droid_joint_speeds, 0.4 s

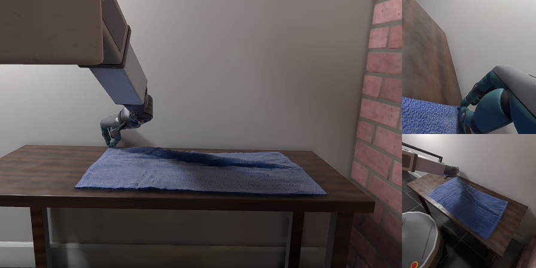R joints -43 57 169 82 -41 -128, 438 552 22, 19 42 -89, -29 89 36, 6, tips 16 44 120, 21 56 121, 4 73 123, -13 73 120, -27 75 108. Torso joints 499. Camera -34 -447 310, 64 74 -23, 76 -65 3

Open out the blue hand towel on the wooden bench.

[0.00, 0.00, -0.001, 0.00, 0.00, 0.00, 0.82, -0.010, -0.055, 0.010, 0.001, 0.050, 0.012, 0.000, -0.016, 0.000, 0.000, -0.015, 0.000, 0.000, -0.015, 0.000, 0.000]
